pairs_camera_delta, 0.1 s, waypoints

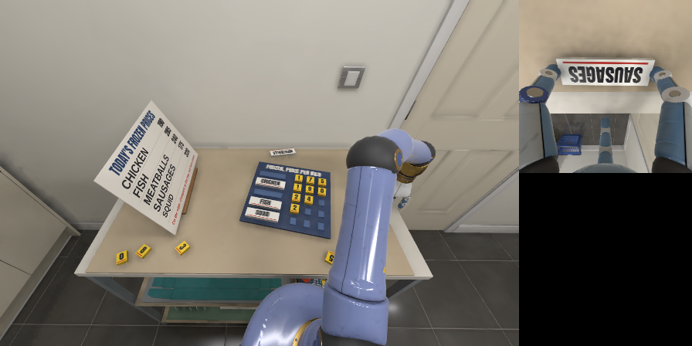R 470 119 806, 0 70 71, 51 -61 60, 128, tips 0 -76 148, 63 39 148, -57 33 151. Base. Camera 682, 0 -70 -71

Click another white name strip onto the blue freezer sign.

position x=+0 y=-6 z=-5 grip=-17 thumb thumb_x=+0 thumb_y=+8 thumb_z=+1 index index_x=-8 index_y=-9 index_z=+3 middle middle_x=+2 middle_y=-1 middle_z=+0 | base forward=+0 left=+0 turn_left=+0.0
